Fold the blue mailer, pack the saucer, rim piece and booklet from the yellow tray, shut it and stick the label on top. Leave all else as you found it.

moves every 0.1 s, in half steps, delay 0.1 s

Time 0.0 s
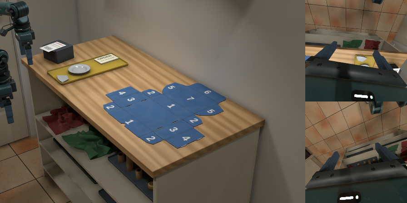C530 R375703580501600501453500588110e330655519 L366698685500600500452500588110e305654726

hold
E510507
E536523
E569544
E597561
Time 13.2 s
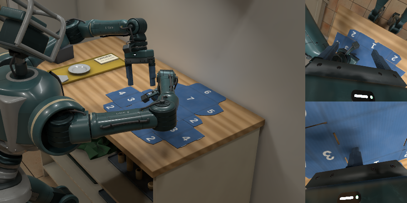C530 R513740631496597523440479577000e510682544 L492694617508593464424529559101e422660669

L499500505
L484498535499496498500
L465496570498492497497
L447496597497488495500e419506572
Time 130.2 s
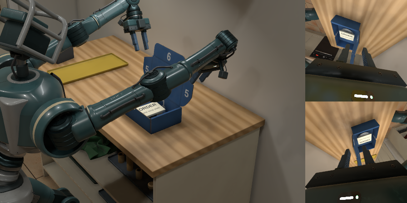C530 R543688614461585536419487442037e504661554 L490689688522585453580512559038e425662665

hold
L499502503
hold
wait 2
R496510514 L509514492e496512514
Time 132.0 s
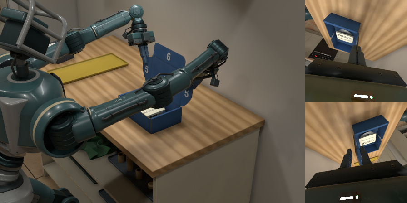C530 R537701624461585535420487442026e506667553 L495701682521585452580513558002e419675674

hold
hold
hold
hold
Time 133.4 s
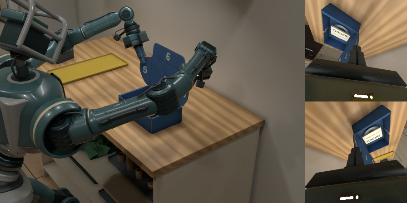C530 R534700623478587544405491471002e510662535 L492700679535587466557510582002e406679684

R486502496498536497500 L493500488502464499500
R486502496498536497500e493472469 L495498487503464501500
R487502498498538497500 L496500489503464501500
R488502500498538497500 L497500488503464501500
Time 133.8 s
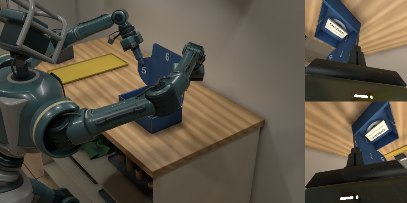C530 R531700622493588548400493497002e510658526 L491700677543588478534507594002e399680688

R488502500498536497500 L497500488503462501500
R488502500498536497500 L497500488503462501500
R489502502498536497500 L497500488502464499500
R489502502498536497500e484466505 L497500488502464499500
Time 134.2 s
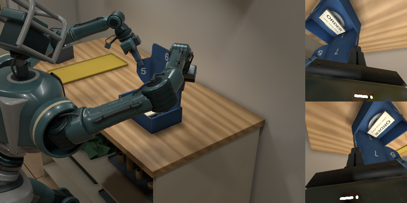C530 R529700622508588547403496524002e508653523 L490700674547588493507504600002e396679689

R489504502500536496500e482464508 L500500488503464501500
R490504503500538496500e480466514 L502500487504464500500
R490504503498538497500e481468518 L500502488502464499500
R491504505498538497500e479468524 L500502488502464499500
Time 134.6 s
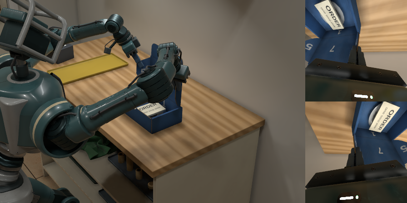C530 R526700623522587543412498548002e504646524 L490700672548587508481502598002e396677688

R493504504501536497500e479470527 L503500489502464499500
R493504504501538497500 L505500488502464499500
R494502506501538497500 L504500491502464499500e525484487
R494502506498538497500 L504502491502462499500e524480486
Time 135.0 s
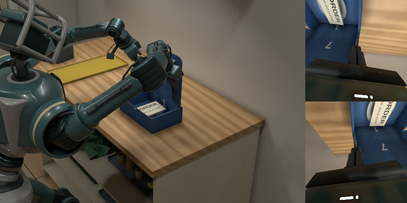C530 R524700624534587537428499569002e500639529 L491700669545587522456500590002e400675687

R495502508500538496500e485490537 L504500491502462499500
R497502506500538496500e492500537 L504500491502462499500
R496504505501536495500 L504502491502466496500
R491508496508526486500 L494506490507476489500
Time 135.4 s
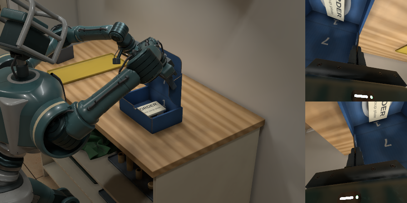C530 R522700626545586526451500587002e496636539 L492701667538585535432500573002e407671683

R485514486516514476500e493488492 L483510487516488479500
R482516481519506473500e503498482 L477514485520496474500
R482518481519504473500e503500489 L476516486519498473500
R483520482519502473500e505506497 L477518488519498473500
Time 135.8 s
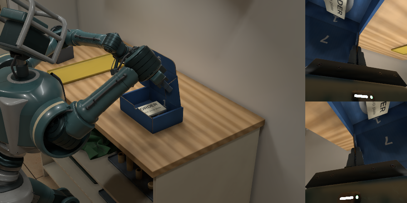C530 R517703623561572534455496589002e495635536 L488703663551572547429504571002e403674685

R484520484518502475500e513516502 L479518489518498475500
R491514489511502484500e511516503 L486512492511498484500
Re506508503
hold
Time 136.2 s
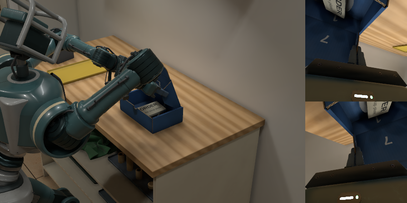C530 R515705622569561540454493588002e497637536 L485706661559561553430506571002e401676686

hold
R497510490507502489500 L492510498507500489500
R489520486515500477500 L484518493517502478500
R486526485518498471500e515530526 L481524491521502473500
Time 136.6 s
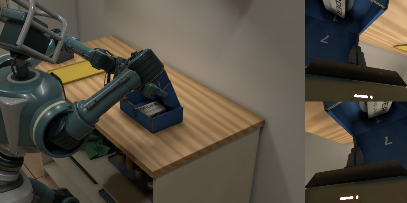C530 R514706621571555543453493588002e497637536 L484707661562556555430507571002e401677686

R489526486518498471500e525546527 L482524492522504475500
R490526487516498472500e529560529 L483526494522504475500
R490526487515496470500e529566529 L484526496522506475500
R493528488515496470500e526572529 L485528495523506477500
